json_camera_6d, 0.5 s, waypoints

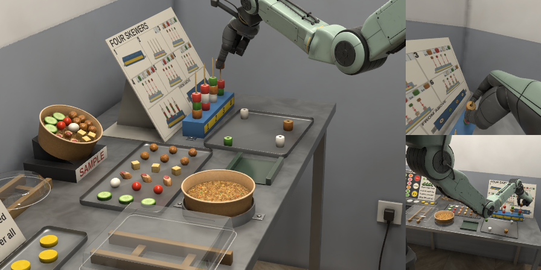R 53 -213 1907, -39 83 41, 18 -37 91, 9, tips 21 36 149, 22 73 150, 8 54 76, -13 52 68. Base. Camera 672, -2 -93 -38
{"arm": {"position": [0.053, -0.213, 1.907], "rotation": [-0.905, -0.426, 0.001, 0.176, -0.372, 0.911], "gripper": 0.009, "thumb": [0.021, 0.036, 0.149], "index": [0.022, 0.073, 0.150], "middle": [0.008, 0.054, 0.076], "ring": [-0.013, 0.052, 0.068]}, "base": [0.000, 0.000, 0.000]}

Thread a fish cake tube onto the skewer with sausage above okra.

{"arm": {"position": [0.055, -0.180, 1.920], "rotation": [-0.904, -0.428, 0.001, 0.178, -0.374, 0.910], "gripper": 0.000, "thumb": [0.023, 0.052, 0.144], "index": [0.024, 0.057, 0.145], "middle": [0.008, 0.054, 0.076], "ring": [-0.013, 0.051, 0.068]}, "base": [0.000, 0.000, 0.000]}
